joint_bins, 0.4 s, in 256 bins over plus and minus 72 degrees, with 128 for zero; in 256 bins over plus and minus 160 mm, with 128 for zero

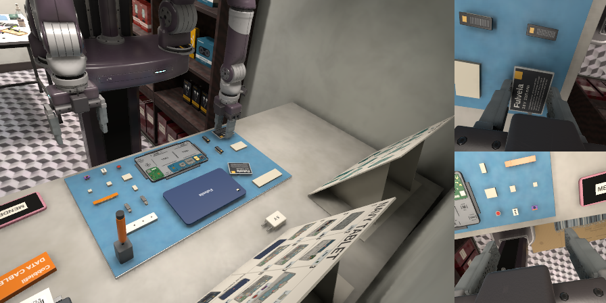R joints 10 4 29 131 1 16 -10, 301 -222 155, 0 0 -100, 0 -100 0, 94. L joints 9 23 47 109 -6 2 -94, 331 238 31, 0 0 -100, -100 1 0, 51. Torso joints 782. Base. Camera 932 -361 578, -55 58 -60, 64 75 14

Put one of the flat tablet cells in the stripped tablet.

128 128 128 128 128 128 128 255 119 122 123 135 131 132 134 128 128 128 128 128
